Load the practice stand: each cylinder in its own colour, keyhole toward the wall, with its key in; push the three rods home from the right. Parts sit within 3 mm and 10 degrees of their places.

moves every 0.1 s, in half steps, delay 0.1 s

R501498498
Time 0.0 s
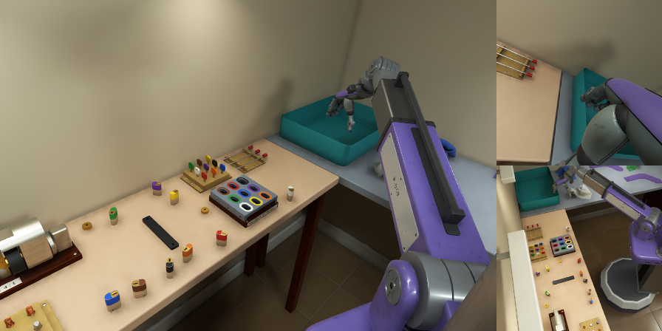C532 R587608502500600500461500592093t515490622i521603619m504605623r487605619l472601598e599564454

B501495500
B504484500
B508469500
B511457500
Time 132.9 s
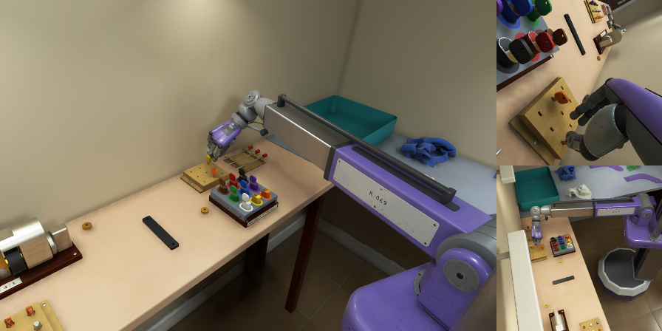C532 R482649501469591527435500424016t515532622i524563623m507563623r491531578l482532569e525601491

R478504520
hold
hold
hold
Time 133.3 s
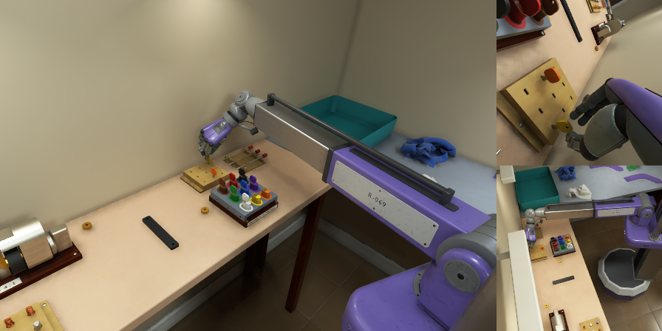C532 R477650505468591527435500424016t515532622i524563623m507563623r491532579l482532570e523602493

hold
R503508499t500502500i500499500m500499500
R503518499499502502500t500506499i500496499m500496500
R503522499t500506499
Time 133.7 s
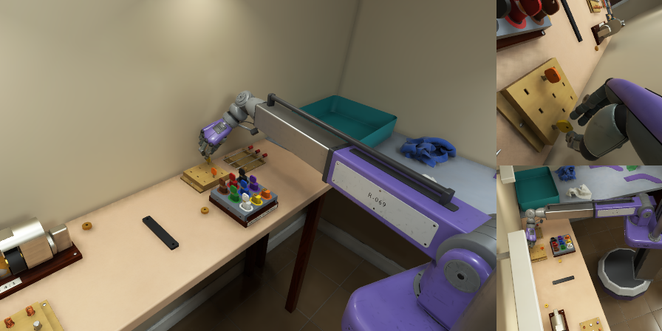C532 R477652505468591527435500424015t515533622i524563623m506562623r491532579l482532570e523604493

R503518499t500505500m500495500
R503510499t500503500m500495500
Rt500503500i500501500m500495500
Rt500504500m500495500
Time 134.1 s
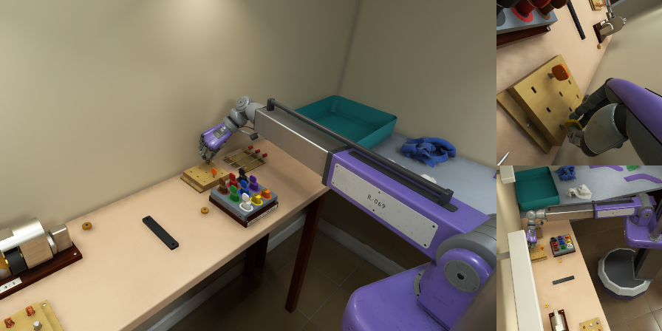C532 R477655505468591527434499424004t515538622i524559622m507556623r491532579l482532570e523607493

Rt500499500m500497500
Ri500501501m500501500
Rt500505498i500503501m499497499
Rt501512496i499500500m499495498r500499496l501499498
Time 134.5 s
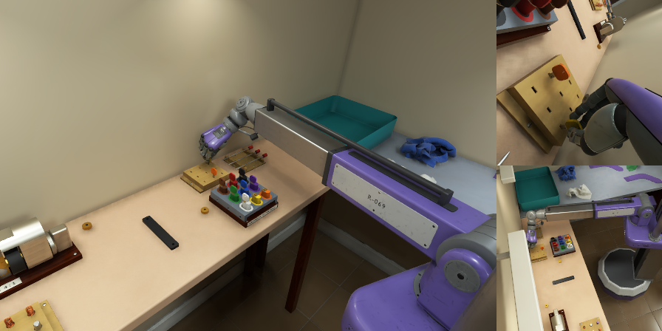C532 R477655505468591527434499424005t515538622i524561622m507555623r491532579l482532570e523607493

Rt502516494i499496499m499492496l501499496
Rm499491495r500499496l502499496
Rr500499496l502499496
Rr500499496l501500496
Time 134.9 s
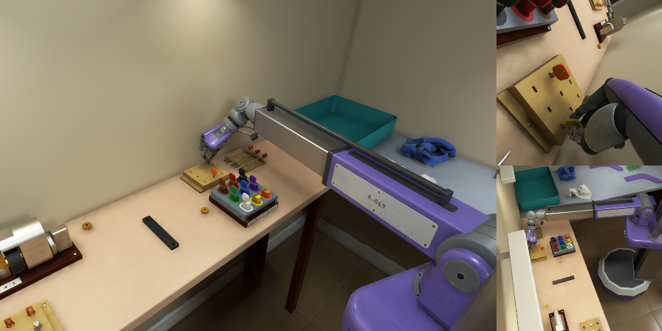C532 R477655505468591527434500424000t515541621i523558622m506554623r491531575l483531566e523607494

Rm500491496r500499496l501499496
Rr500499496l501499496
Rt501514494r500499496l501500496
hold
Rr500499496
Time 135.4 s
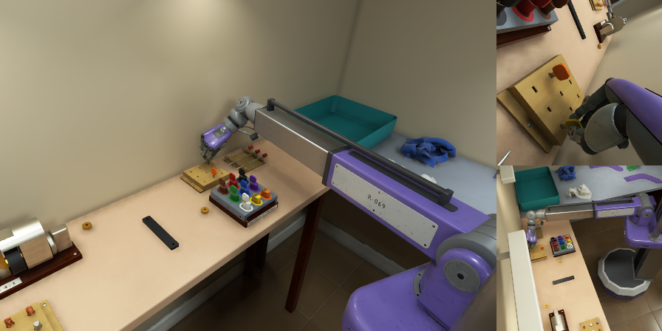C532 R477655505468591527435500424000t515541622i523558622m506554623r492529569l484531559e523607493

R501494498r500499496l500500498
R501474498
R505448496t501513494r500500496
R514420483502498501500
R529404468t501512495i499497499
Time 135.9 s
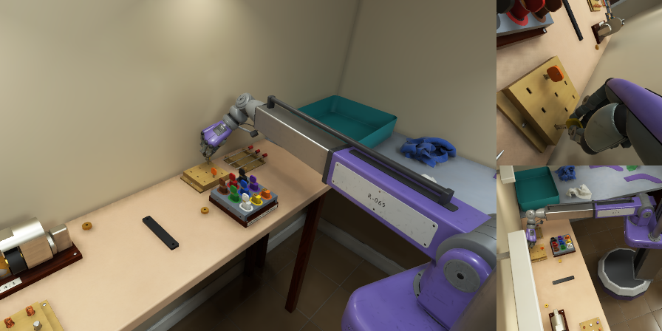C532 R478646504468591527435500424000t516542621i523560622m506554623r492528566l484530557e524599492

R551422439500496500500
R571448416498494499500
R581472401498492499500
R584480396500492500500
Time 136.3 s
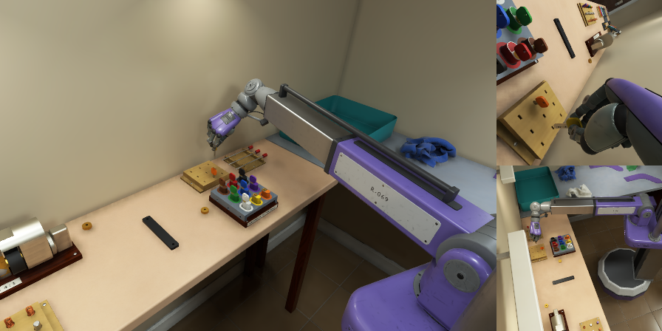C532 R488635492467590527437500422000t516542621i523560622m506554623r492528565l484530556e535589478

R581486396500492500500
R581486396498490499500
R584486396498490499500t499511496r500500497
R583488397498492499500
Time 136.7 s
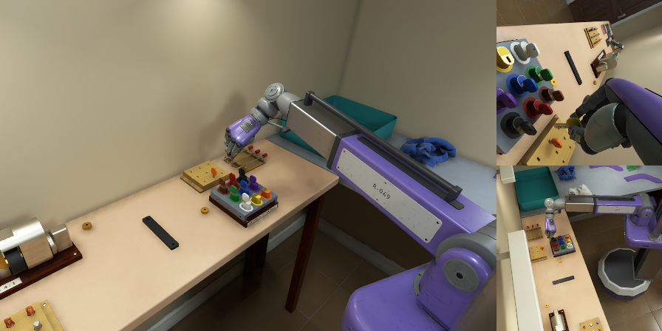C532 R504632471465590525442500419000t516542621i523560622m506554623r492528565l484530556e550587459

R581504401498492499500
R570520413498492499500
R548536442
R524542472
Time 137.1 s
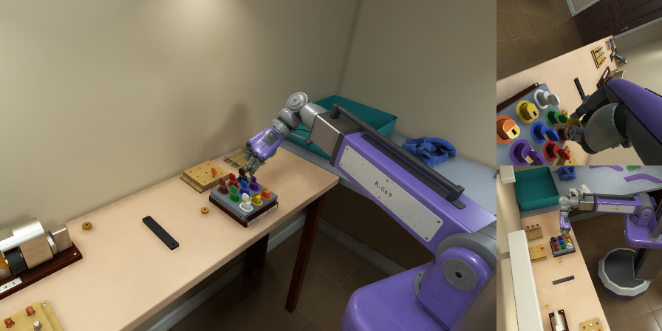C532 R518634452464590523446500416000t516542622i523560622m506554623r492528565l483530556e562590443

R509530491
hold
hold
hold
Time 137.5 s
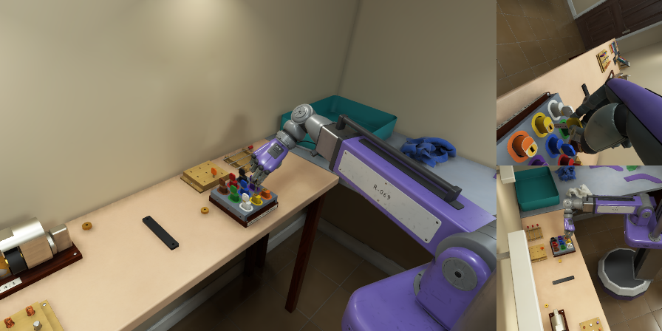C532 R520639450464591523446500416000t516542622i523560622m506554623r492528565l483530556e563593442

R502500501500496500500
R504502502499490502500
R503504504499486502500
R503502504499484502500
R503502504502484501500t498511495
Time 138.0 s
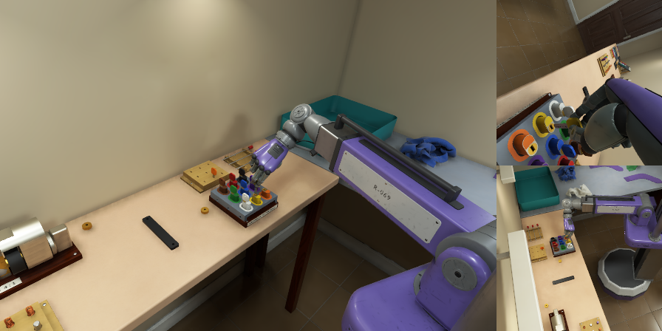C532 R520639450462590520452499412000t516542622i523560622m506554623r492528565l483530556e561594445

R504502502502484501500
R504504502500488500500
R502508501
R502510501500498500500
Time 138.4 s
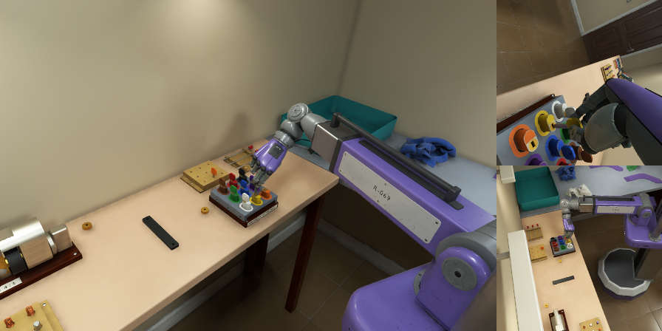C532 R520640451460590516461499408000t515542621i522560622m506554623r492528565l483530556e560595448

R503510499
R503510499
R503512499
R503512499
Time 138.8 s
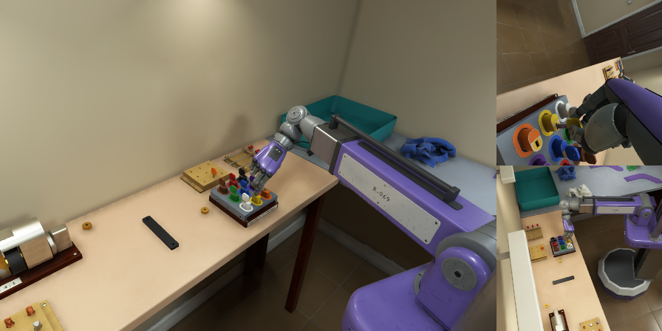C532 R520643451460590516461499408000t515542621i522560622m506554623r492528565l483530556e560597448

R503510499
R503510499
R503510499
R502510501
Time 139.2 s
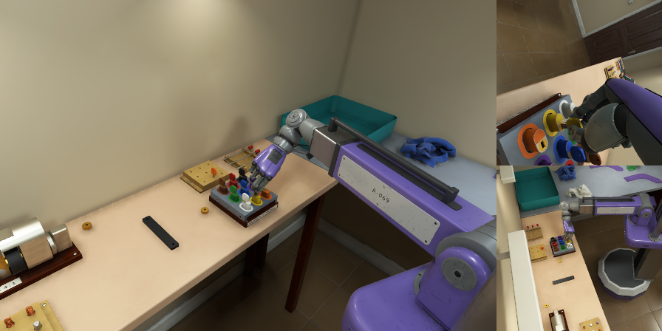C532 R520645451460590516461499408000t515542621i522560622m506554623r492528565l483530556e560599448

R500510500
R501510498
R503508499
R503504499
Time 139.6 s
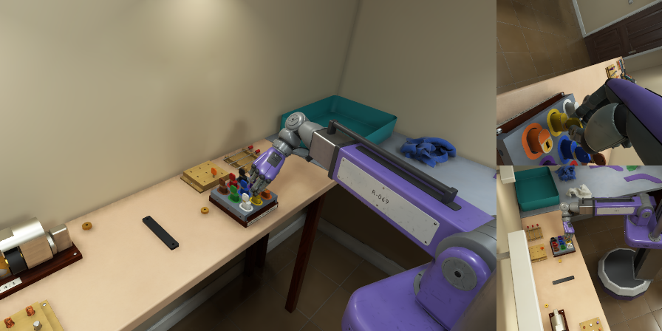C532 R520648451460590516461499408000t515542621i522560622m506554623r492528565l483530556e560601448

hold
hold
R502500501t499506498i500498500m500495498r500500499
Rt500501500i500499500m500499500r500500499l500500501
